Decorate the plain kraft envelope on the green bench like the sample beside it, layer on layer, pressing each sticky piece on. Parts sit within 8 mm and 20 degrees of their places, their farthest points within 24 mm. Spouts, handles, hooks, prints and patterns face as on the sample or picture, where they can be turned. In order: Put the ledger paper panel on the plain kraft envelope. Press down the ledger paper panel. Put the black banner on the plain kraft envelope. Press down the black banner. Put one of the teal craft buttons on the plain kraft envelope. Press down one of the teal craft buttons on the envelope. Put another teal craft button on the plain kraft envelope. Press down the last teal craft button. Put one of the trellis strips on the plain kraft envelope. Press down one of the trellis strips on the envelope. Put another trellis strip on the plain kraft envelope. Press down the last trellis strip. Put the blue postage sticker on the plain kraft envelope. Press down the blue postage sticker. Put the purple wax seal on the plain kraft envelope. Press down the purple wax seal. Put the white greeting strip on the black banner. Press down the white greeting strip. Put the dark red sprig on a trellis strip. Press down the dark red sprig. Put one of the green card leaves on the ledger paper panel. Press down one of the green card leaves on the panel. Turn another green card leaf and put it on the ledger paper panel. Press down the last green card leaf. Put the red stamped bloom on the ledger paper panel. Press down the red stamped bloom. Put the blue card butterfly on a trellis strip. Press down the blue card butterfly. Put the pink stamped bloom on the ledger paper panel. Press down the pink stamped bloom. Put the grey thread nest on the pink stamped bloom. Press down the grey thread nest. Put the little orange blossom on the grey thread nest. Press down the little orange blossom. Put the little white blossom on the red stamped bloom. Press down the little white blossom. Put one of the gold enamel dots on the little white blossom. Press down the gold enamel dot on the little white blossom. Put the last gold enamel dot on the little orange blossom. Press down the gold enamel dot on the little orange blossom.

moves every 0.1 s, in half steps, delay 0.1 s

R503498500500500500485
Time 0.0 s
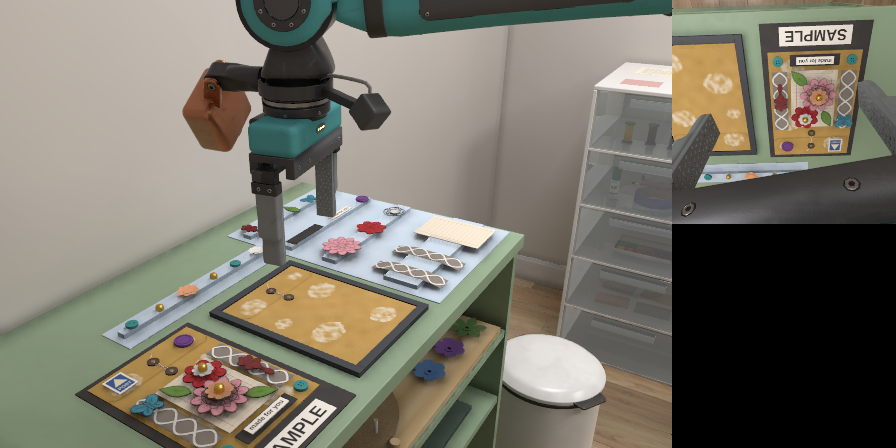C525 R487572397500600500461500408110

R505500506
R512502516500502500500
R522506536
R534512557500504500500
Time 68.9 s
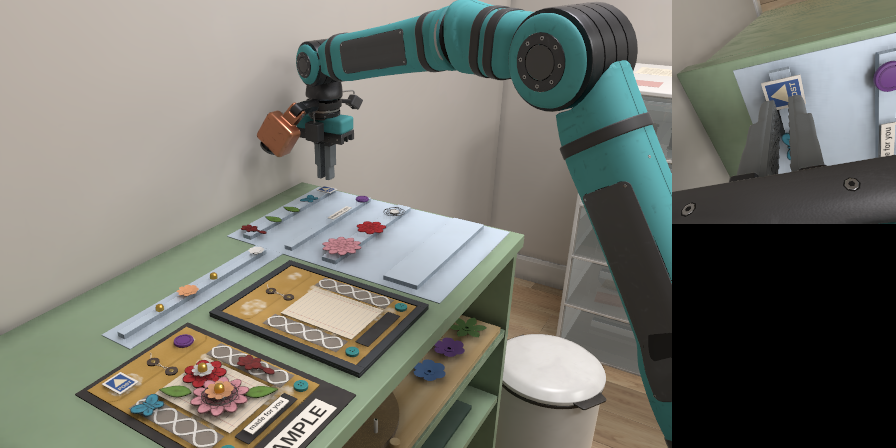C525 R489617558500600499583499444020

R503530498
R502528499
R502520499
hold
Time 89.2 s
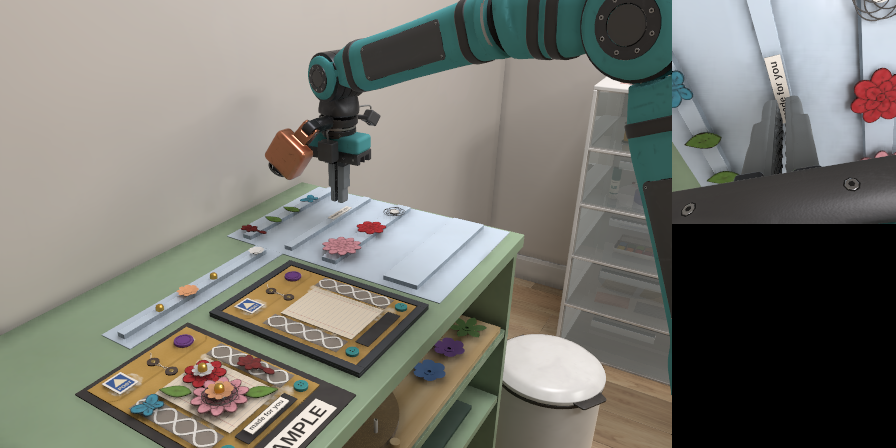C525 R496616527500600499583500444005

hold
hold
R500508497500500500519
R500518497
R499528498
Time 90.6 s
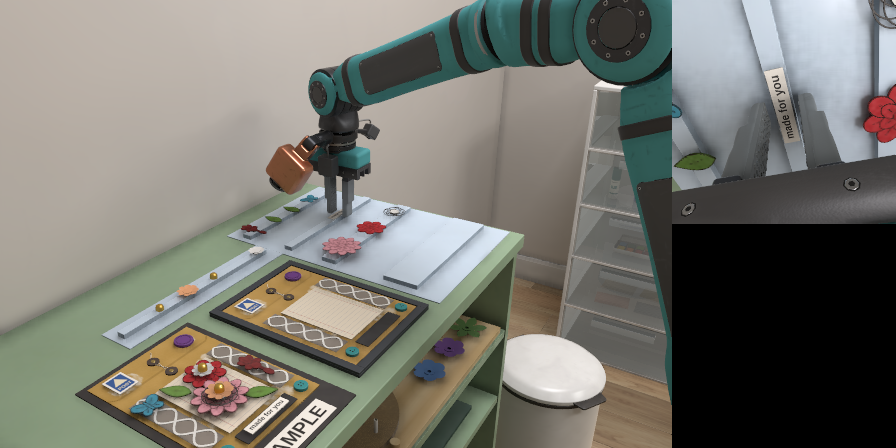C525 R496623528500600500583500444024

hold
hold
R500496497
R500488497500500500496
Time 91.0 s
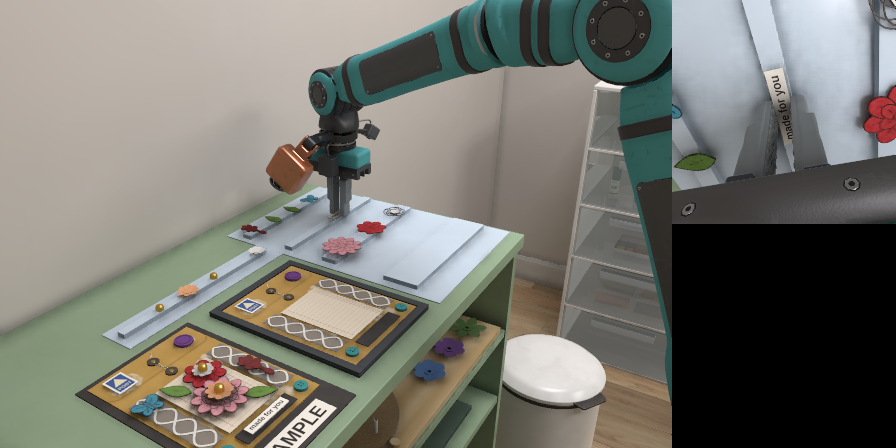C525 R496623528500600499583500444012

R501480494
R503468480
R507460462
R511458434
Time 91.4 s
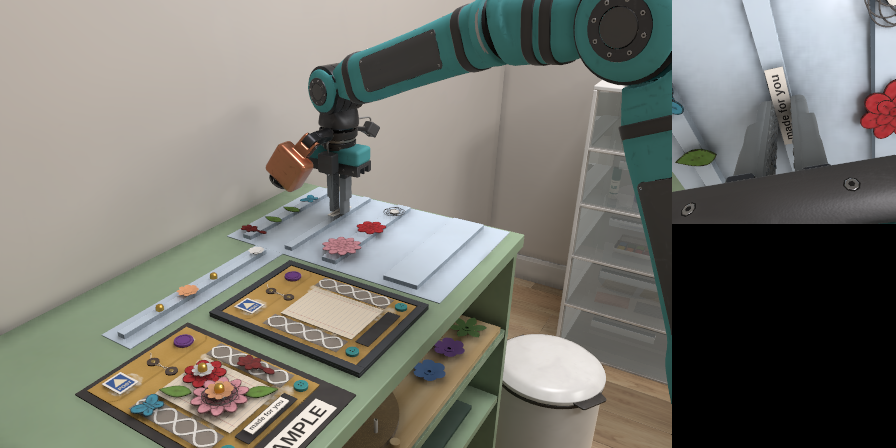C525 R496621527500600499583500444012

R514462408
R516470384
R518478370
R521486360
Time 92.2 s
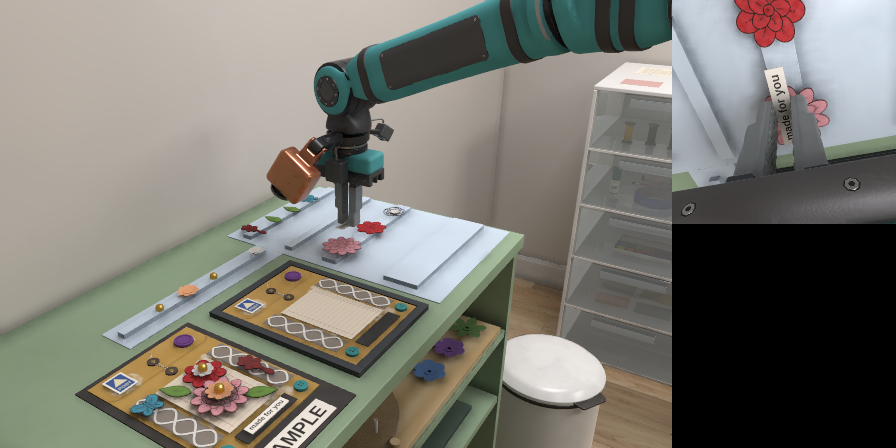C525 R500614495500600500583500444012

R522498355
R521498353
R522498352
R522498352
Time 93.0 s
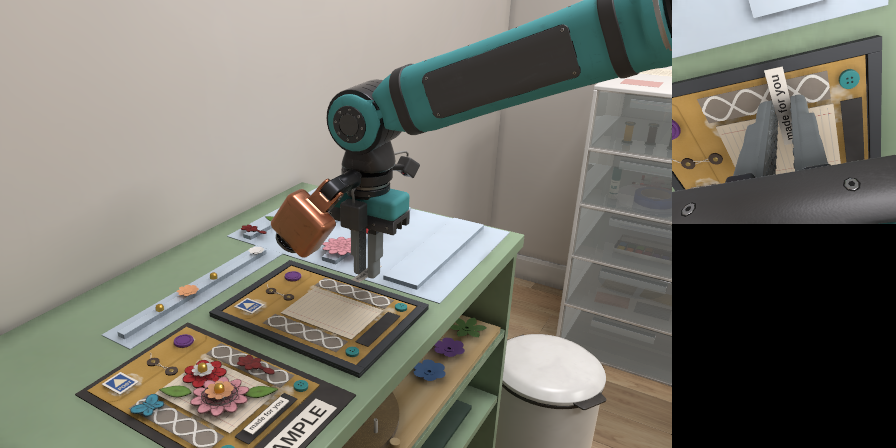C525 R506614451500600500583500444012

R515516409
R511522430
R509526448
R507524465
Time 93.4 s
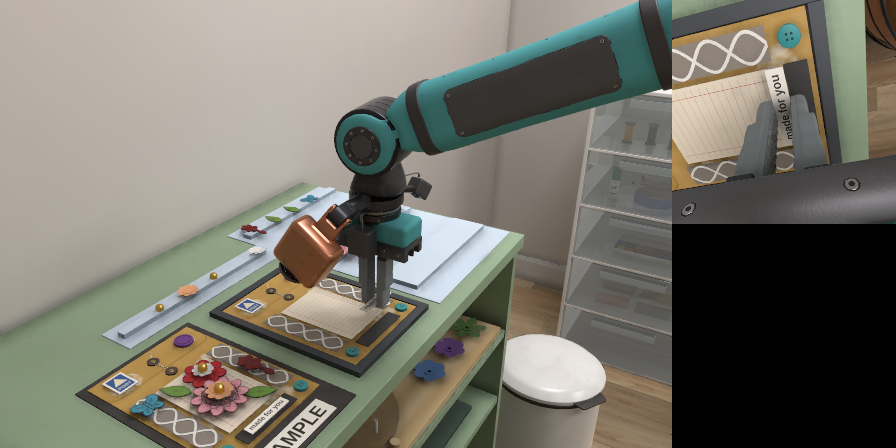C525 R509617436500600500583500444012

R505522479
R503518488
R501516494
R502514496
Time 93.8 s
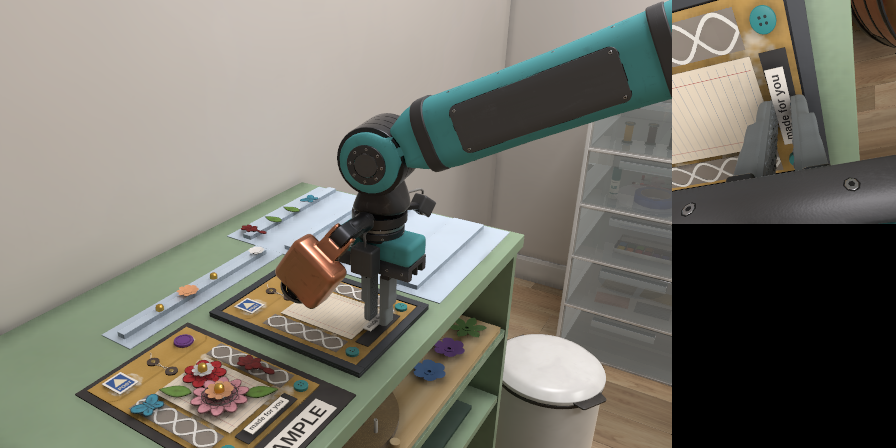C525 R509621431500600500583500444012

R502510499
R502506499
hold
hold
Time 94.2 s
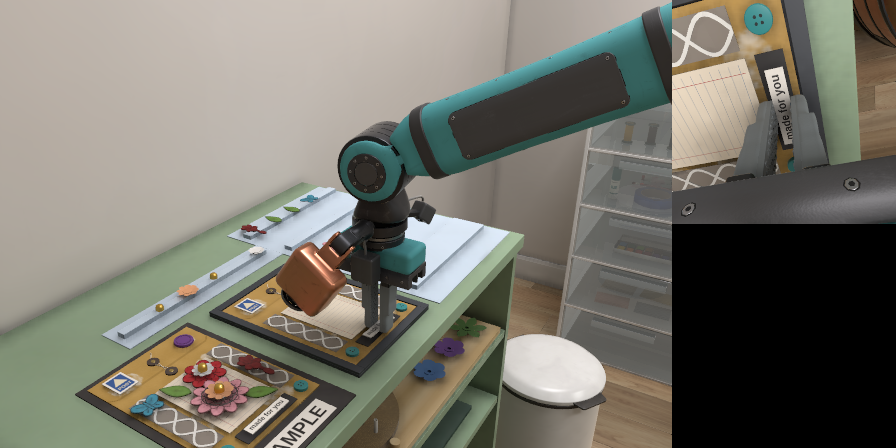C525 R509623431500600500583500444012

hold
hold
hold
R501498502
R501500502
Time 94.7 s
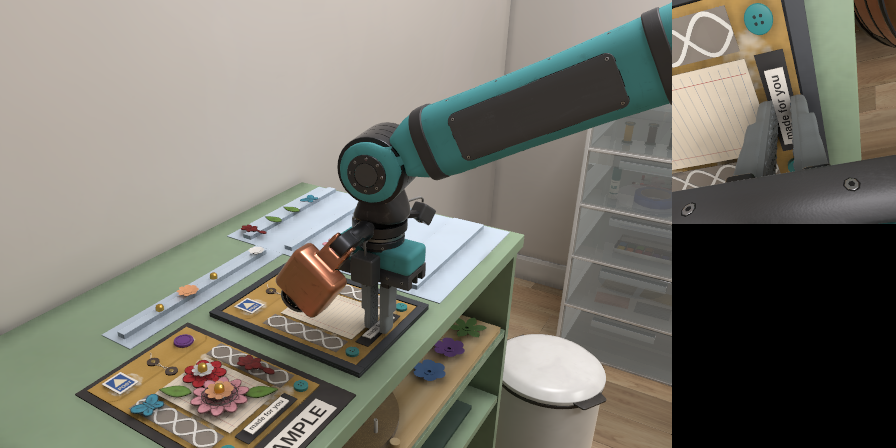C525 R509623431500600500583500444012

hold
hold
R503498500
hold
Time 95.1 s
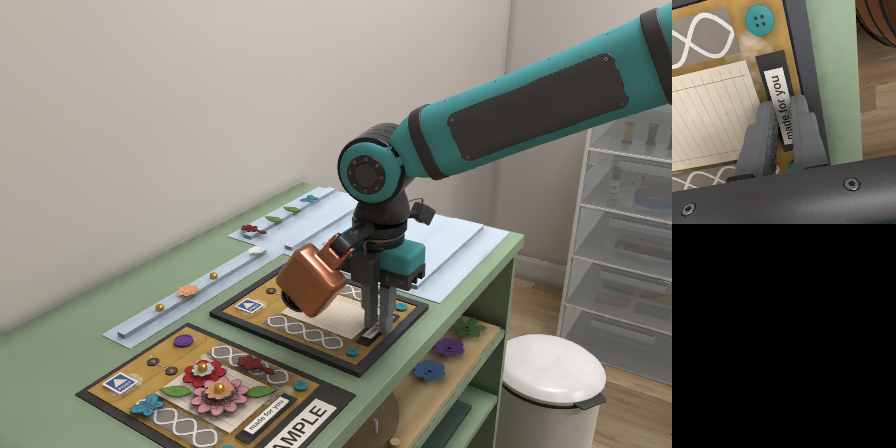C525 R509623431500600500583500444012

hold
R502498499500500500510
R502498499500500500505
hold
hold
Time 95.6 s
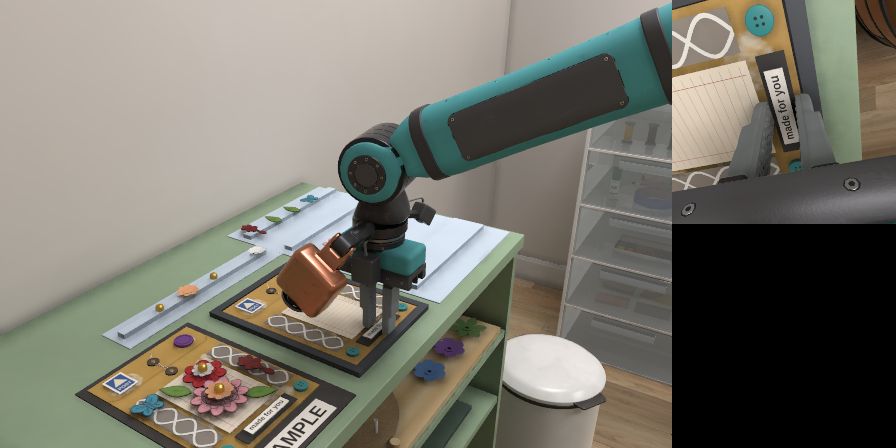C525 R509623431500600500583500444017

R502494499
R502488499
R500486500
hold
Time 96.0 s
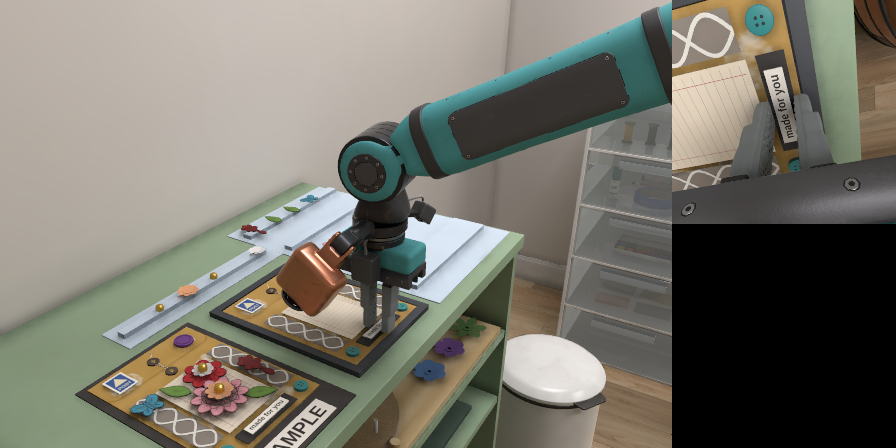C525 R509622431500600500583500444017

hold
hold
hold
R502498499500500500490
hold
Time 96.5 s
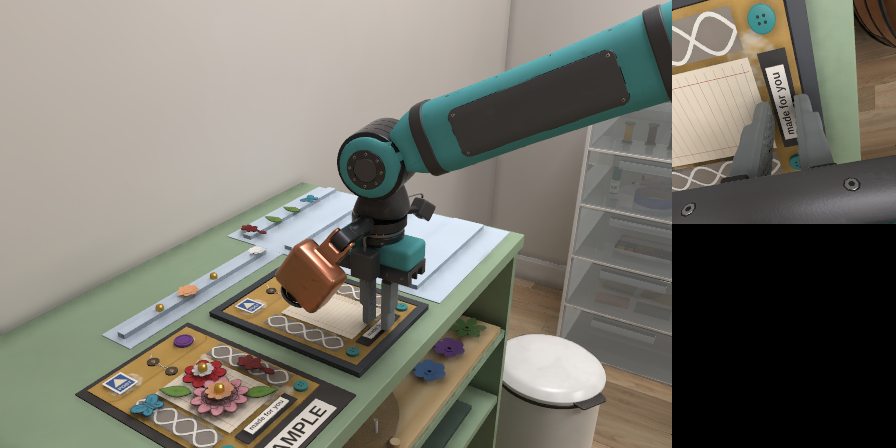C525 R509622431500600500583500444017

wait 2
R502500499
R503506500
R503510500
R502510499
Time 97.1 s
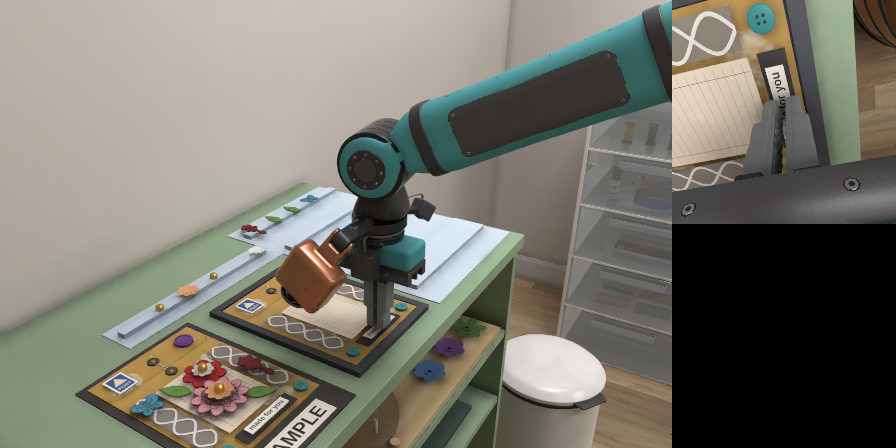C525 R509622431500600500583500444005

R502508499
hold
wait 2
R502486499
R500468500
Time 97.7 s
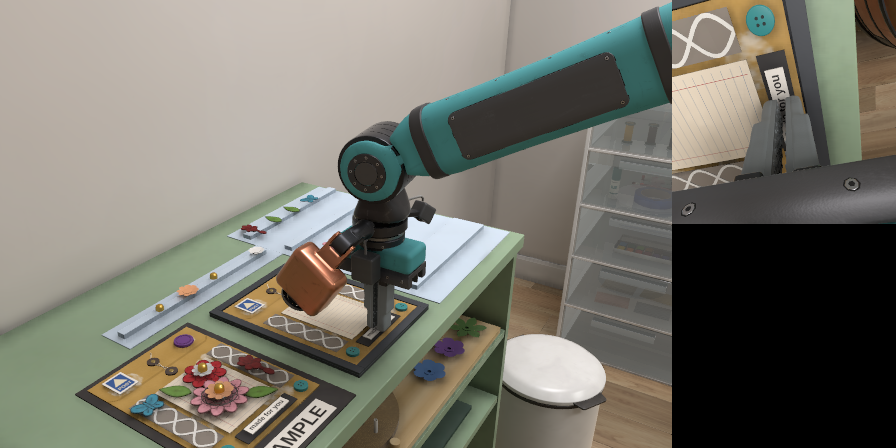C525 R509623431500600500583500444005

R493456510
R485452526
R468460551
R452470573
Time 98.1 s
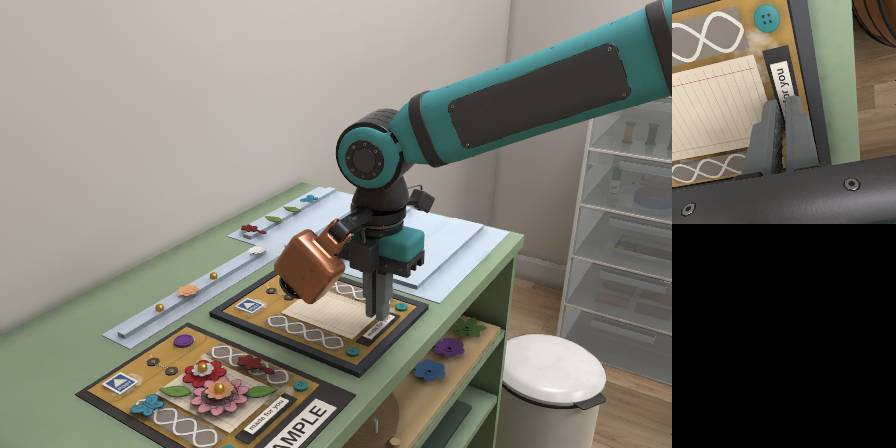C525 R508618433500600500583500444005

R439480595
R428486608
R425492617
R422496620
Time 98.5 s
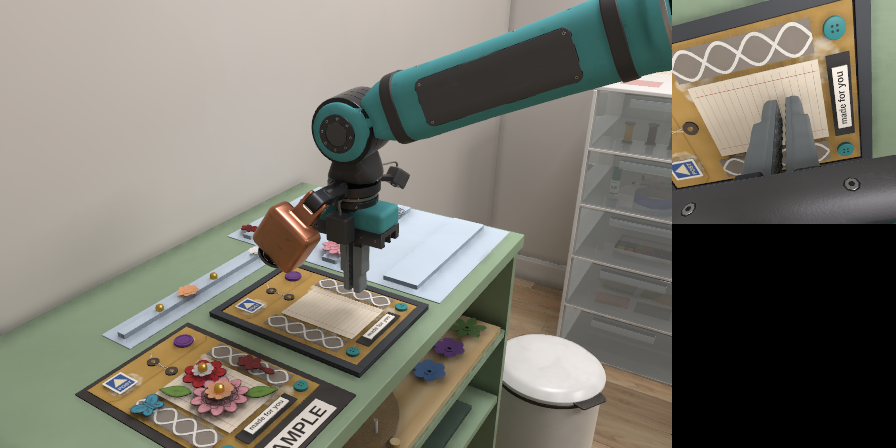C525 R500614445500600499583499444005

R422498623
R420498621
R419498622
R419498622
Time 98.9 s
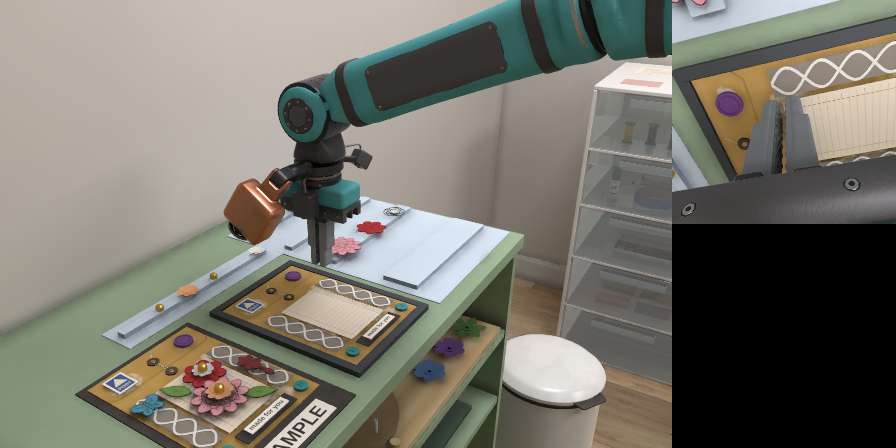C525 R488614464500600499583499444005

R420498624
R420498621
R422500623
R421502618
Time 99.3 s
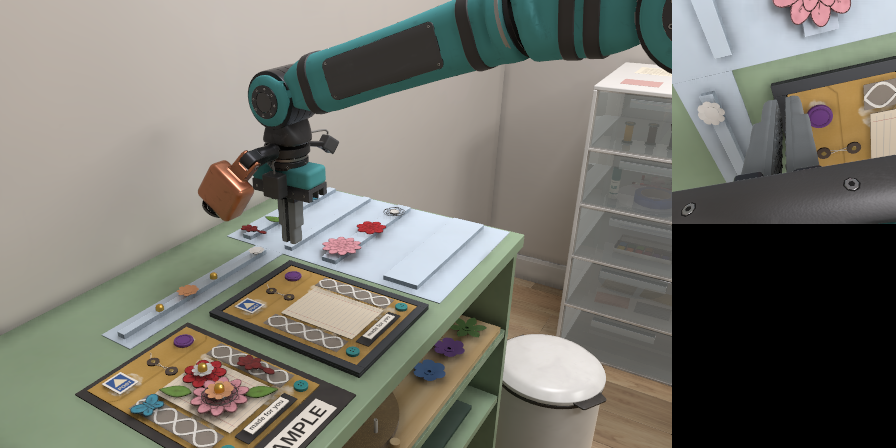C525 R475614482500600499583499444005

R426504612
R433506602
R445508583
R456508568
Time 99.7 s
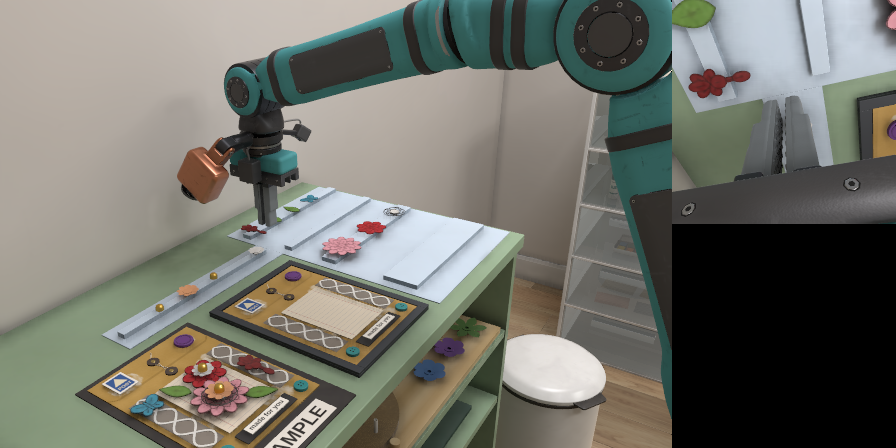C525 R463615502500600499583499444005

R468508548
R480506530
R489502516
hold
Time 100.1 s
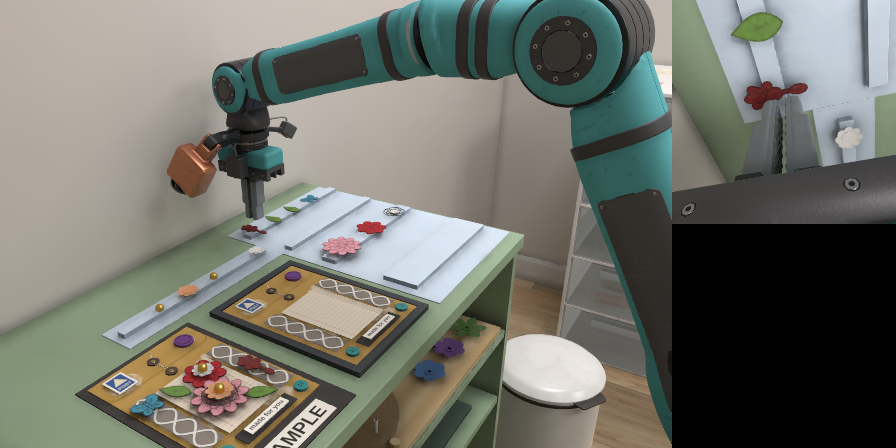C525 R458616509500600499583499444005

hold
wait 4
R501496494
hold
hold
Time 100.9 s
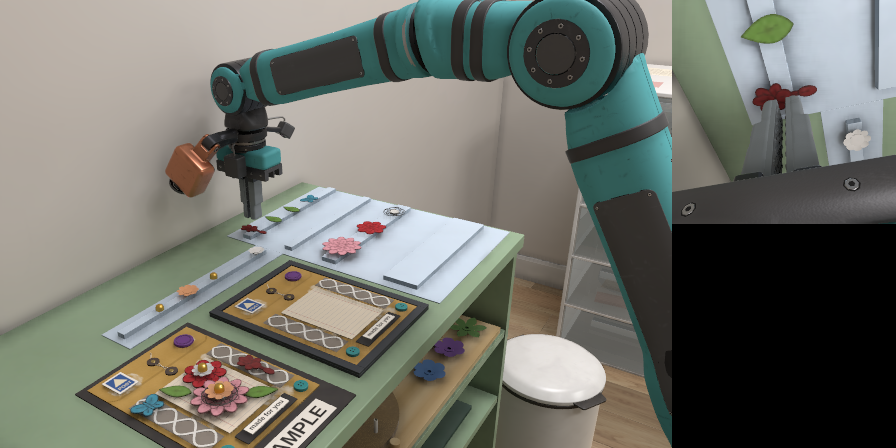C525 R457617510500600500583500444005

hold
hold
R502504499500500500540
R502510499500500500540
R502518499500500500540
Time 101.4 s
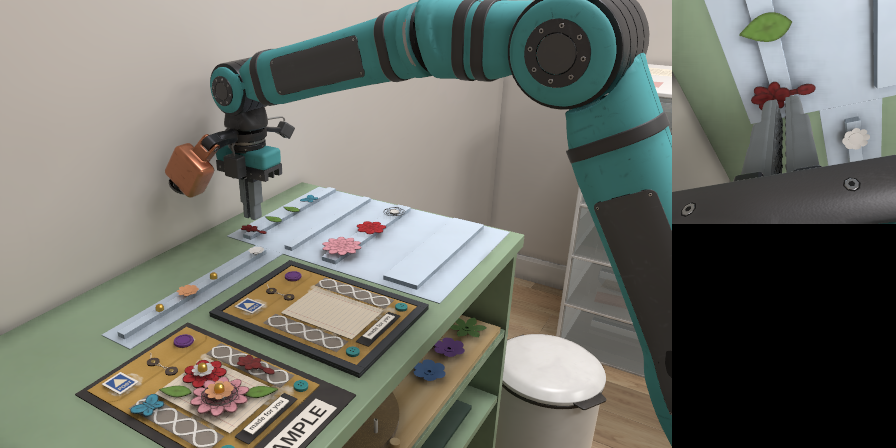C525 R457617510500600500583500444006

R502522499500500500540
R502524499
R502522499
R502518499
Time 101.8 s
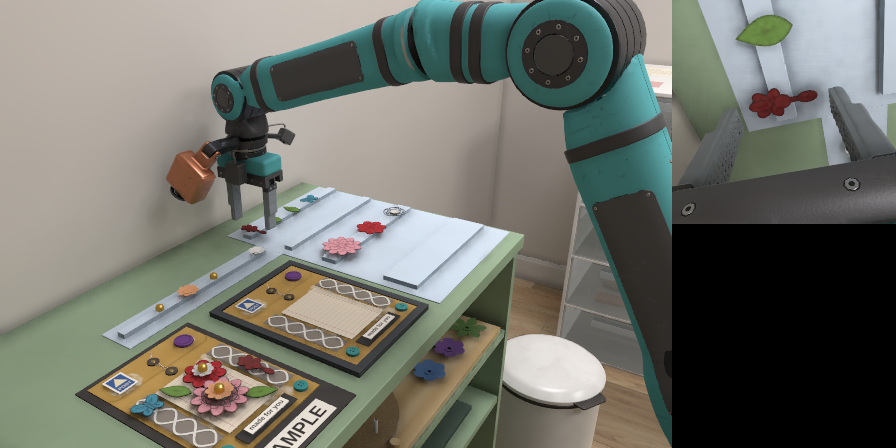C525 R457620510500600499583499444068

R500514497
hold
hold
hold
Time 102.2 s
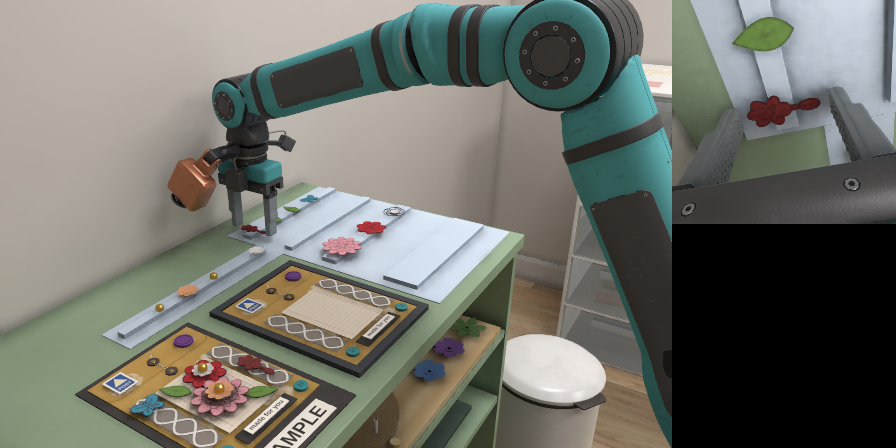C525 R457623510500600499583499444068

hold
R502498499501500502485
hold
hold
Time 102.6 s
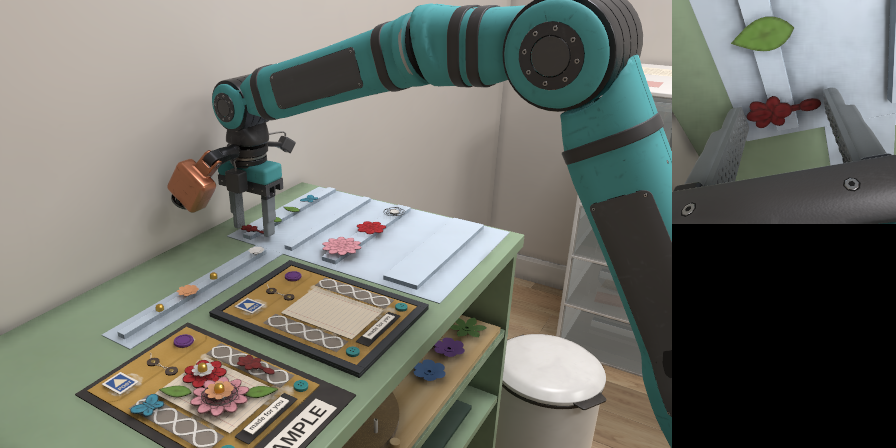C525 R457623510500600500583500444057

R502496499500500500494
hold
R500488497
R504480495
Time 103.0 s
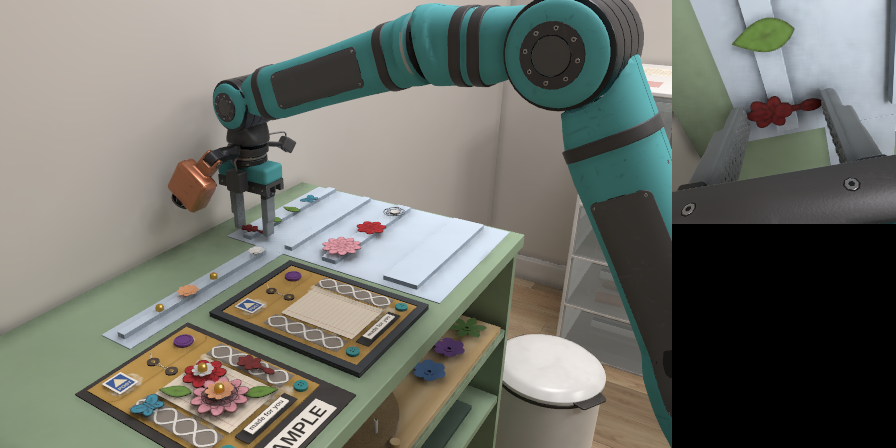C525 R457623510500600499583500444056

R511468484
R523460471
R540458450
R558462430
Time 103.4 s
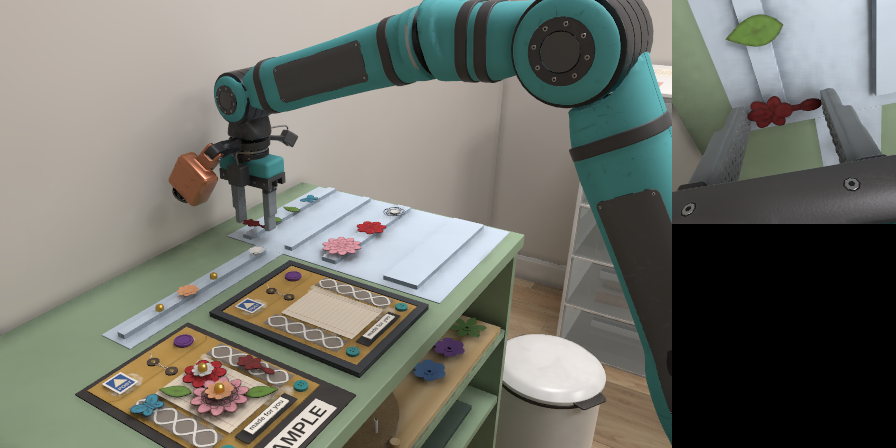C525 R459619508500600500583500444056

R572470412
R582478399
R588484393
R591490391
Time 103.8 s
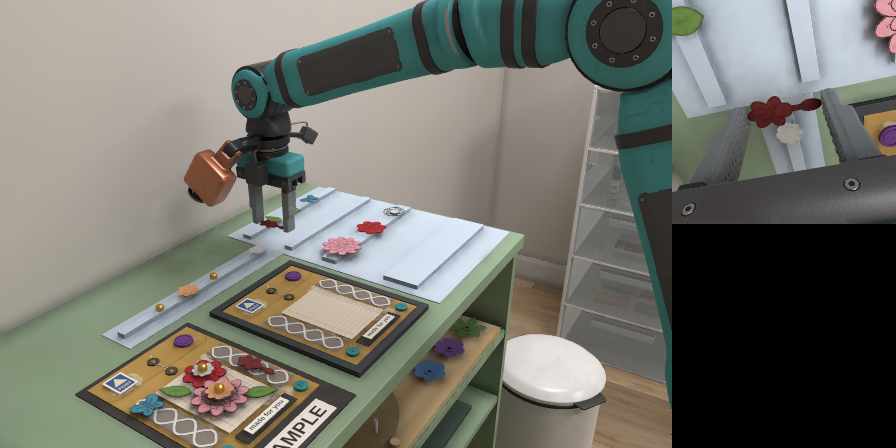C525 R469615495500600500583500444056

R590494389
R591498388
R591498388
R591498391
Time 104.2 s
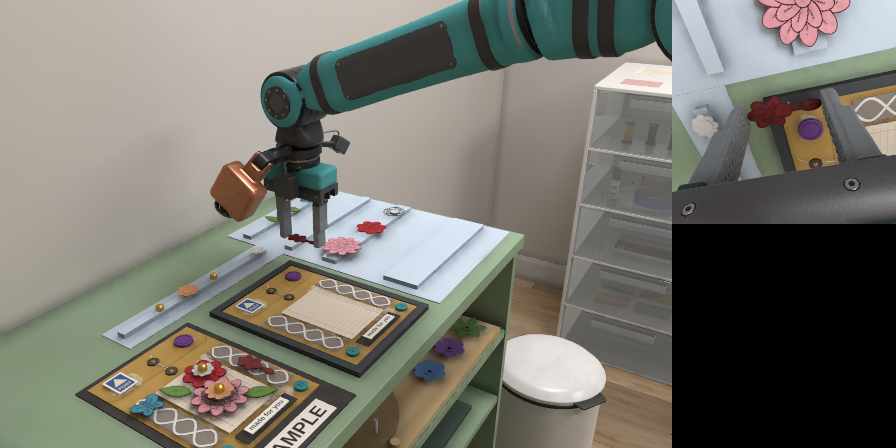C525 R485614477500600500583500444056

R587500396
R580504403
R568512417
R558518430
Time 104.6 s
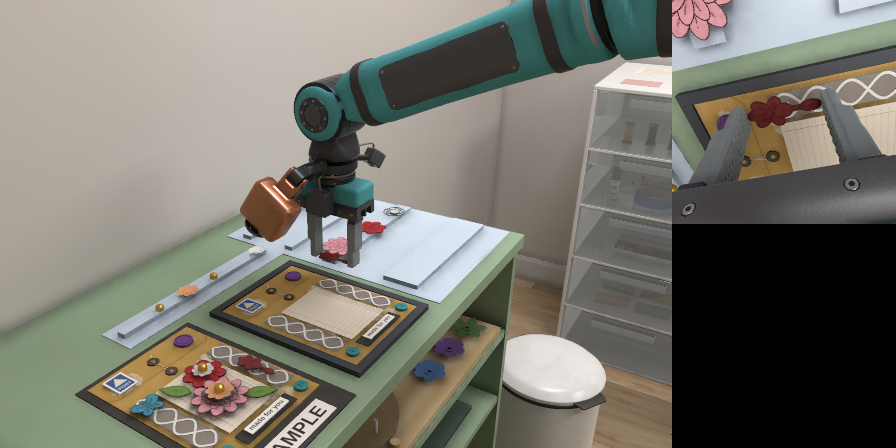C525 R496615463500600500583500444056

R544524445
R535526459
R523524473
R514520485
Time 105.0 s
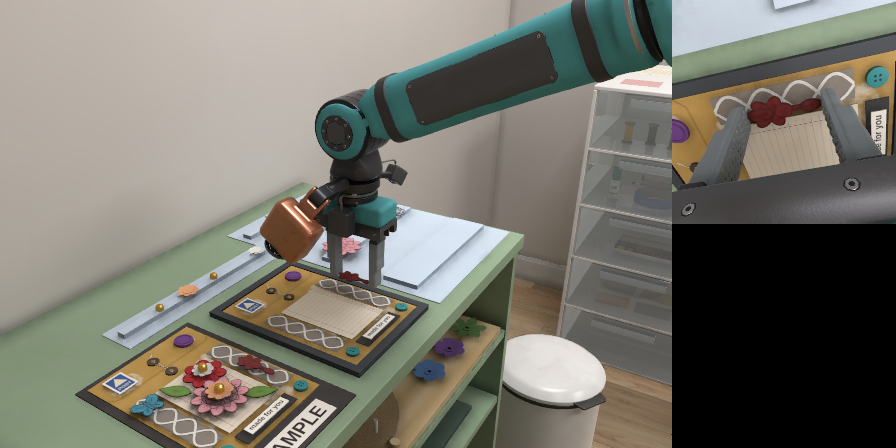C525 R502619455500600500583500444056

R508518491
R505518496
R503514498
R502510499
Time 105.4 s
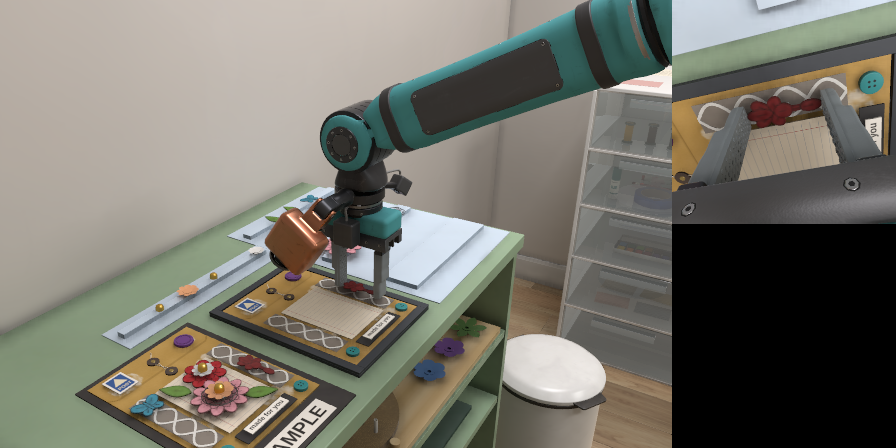C525 R503622454500600499583500444056

hold
R502502499
hold
hold
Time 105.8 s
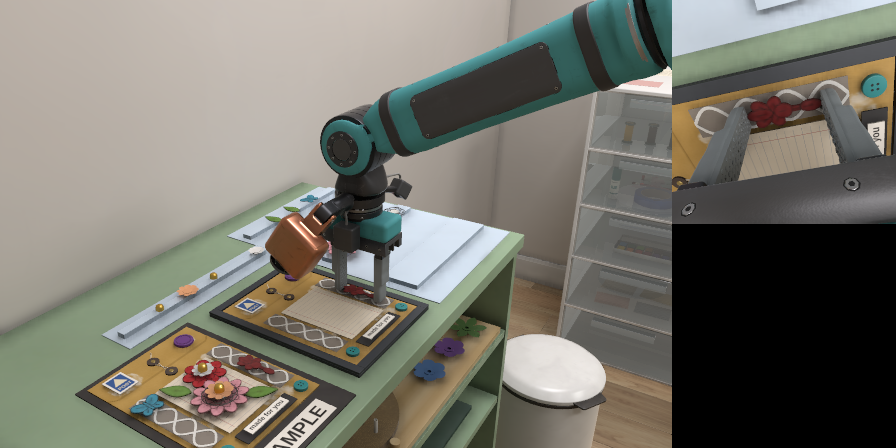C525 R504623454500600500583500444056

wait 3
R500498500
hold
hold
R503498500500500500510
R503498500500500500506
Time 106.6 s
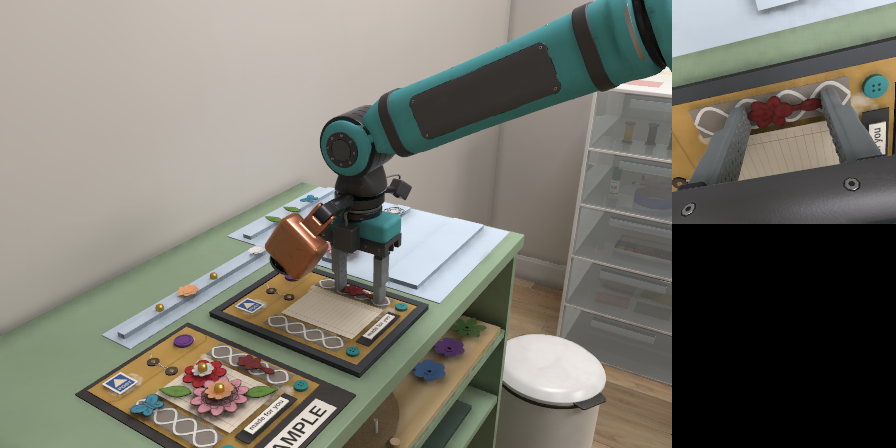C525 R503623454500600499583500444056

hold
hold
R502494499
R502488499
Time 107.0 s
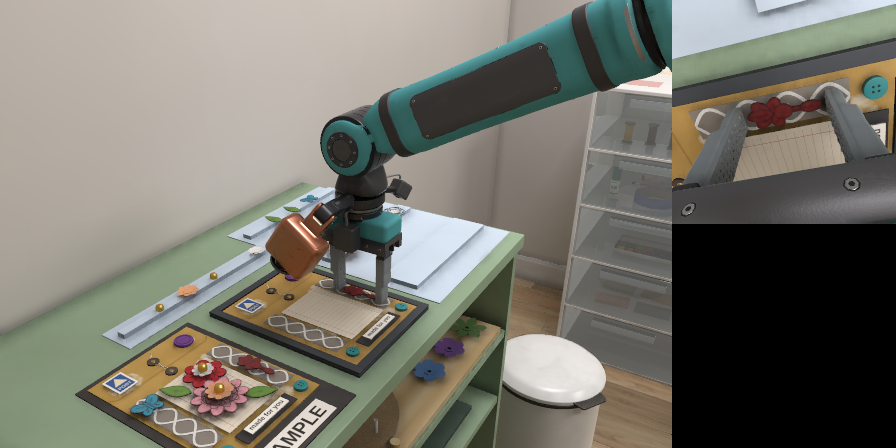C525 R504623454500600499583500444062

R502486499
hold
hold
hold
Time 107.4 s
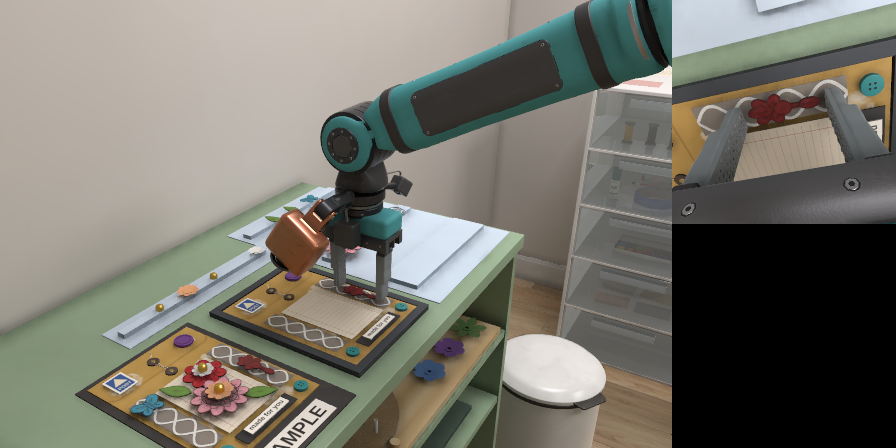C525 R504622454500600499583500444062

hold
R500498497500500500460
R500498497500500500460
R502498499500500500460
R500498500500500500470
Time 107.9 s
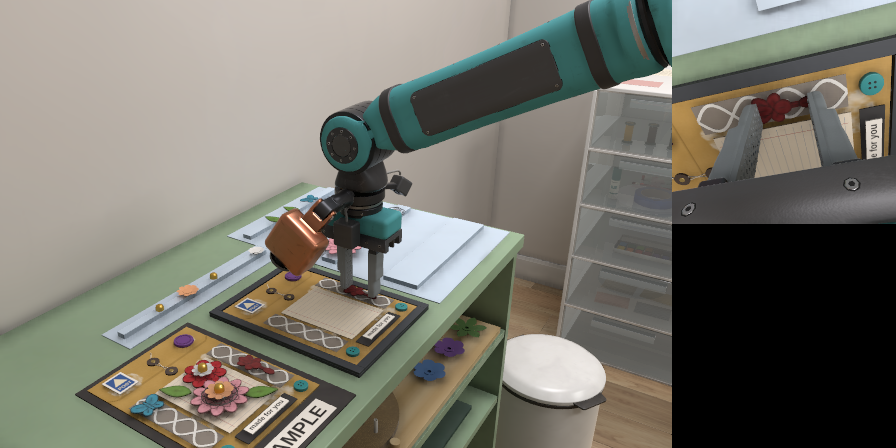C525 R504622454500600499583500444022

hold
hold
hold
R502496499
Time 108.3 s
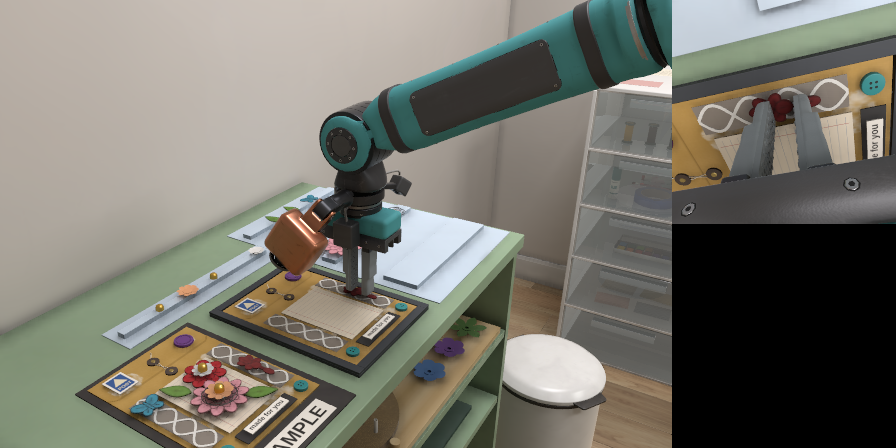C525 R503622454500600499583499444006

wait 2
R502500499
R502506499
R502510499
R502512499
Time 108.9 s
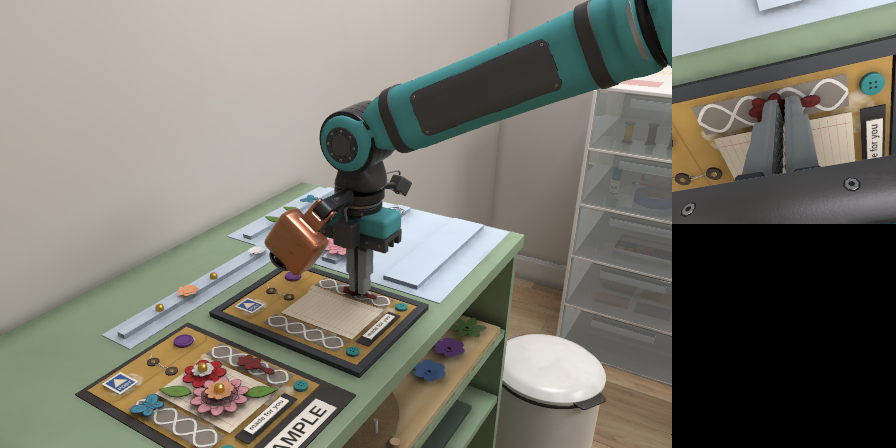C525 R503622454500600499583499444004

hold
R502506499
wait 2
R502486499
R501468502
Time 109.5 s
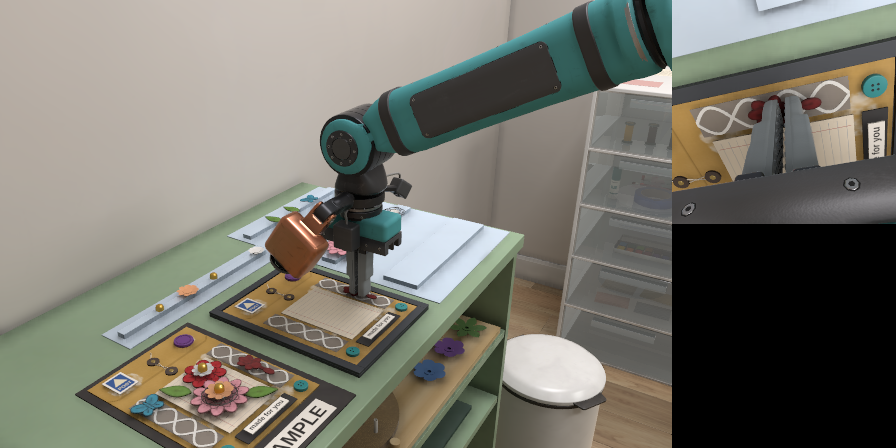C525 R503623454500600499583500444004

R494456512
R486450528
R469460555
R453470582
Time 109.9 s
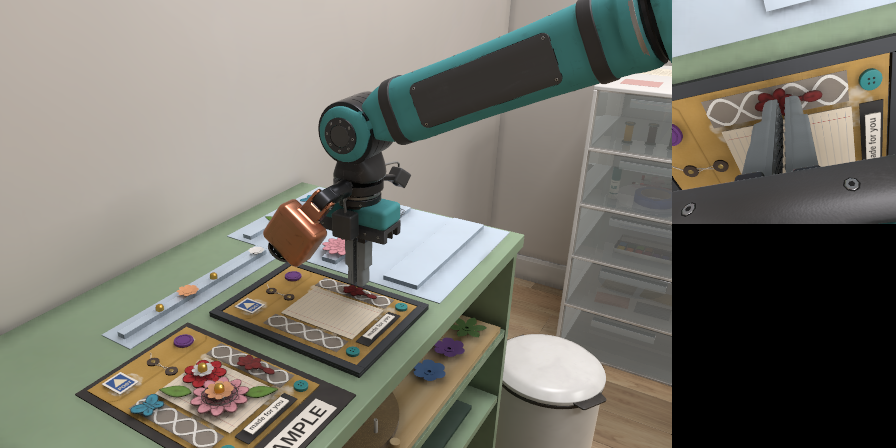C525 R503618455500600499583500444004

R440480607
R430488624
R426492632
R424496636
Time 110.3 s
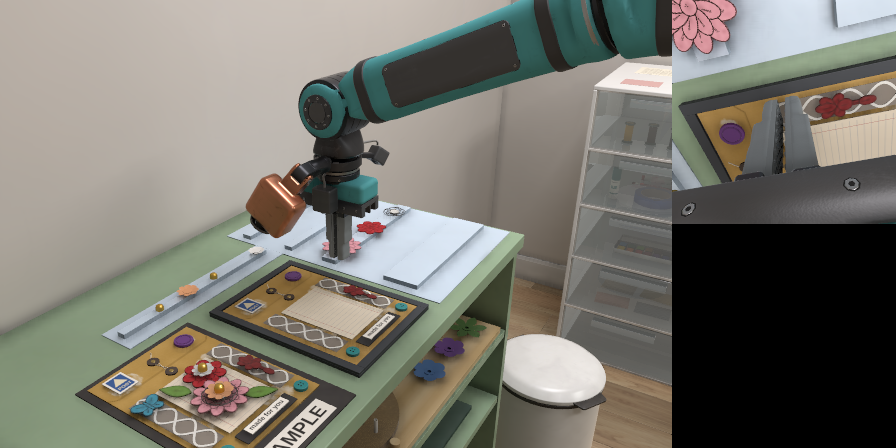C525 R495614469500600499583499444004

R422496637
R422498637
R422500637
R424502636
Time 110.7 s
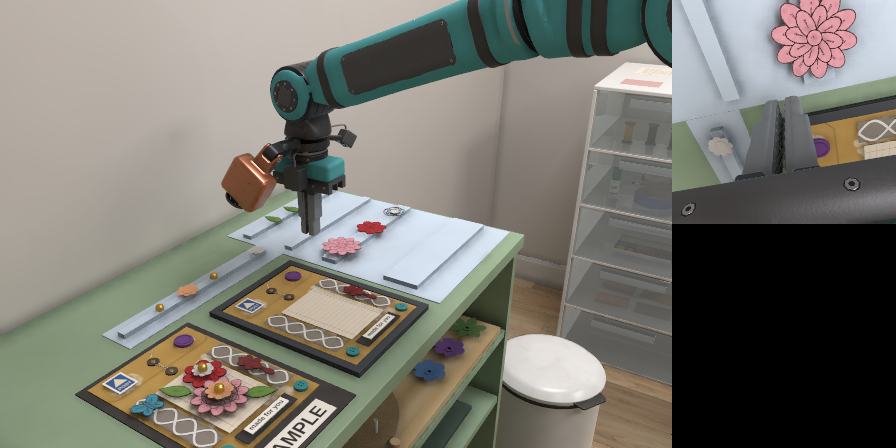C525 R483614490500600499583499444004

R428504628
R434506616503500500500
R446506595
R456508575
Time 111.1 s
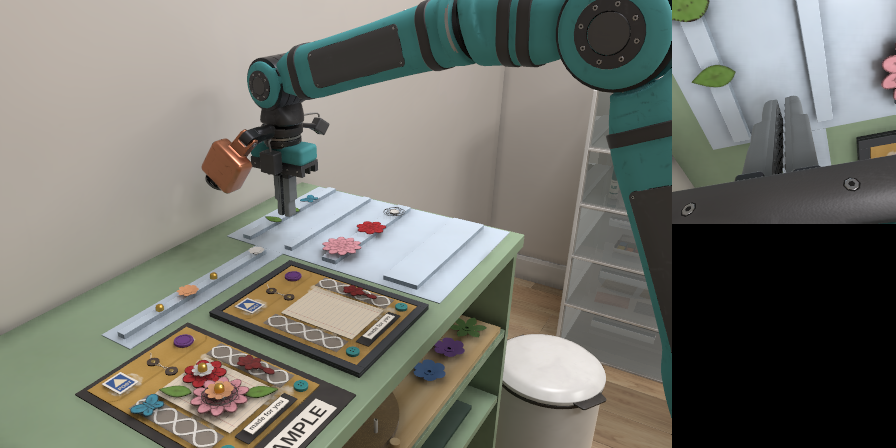C525 R471615510500600499583499444004

R471506551
R481506534
hold
hold
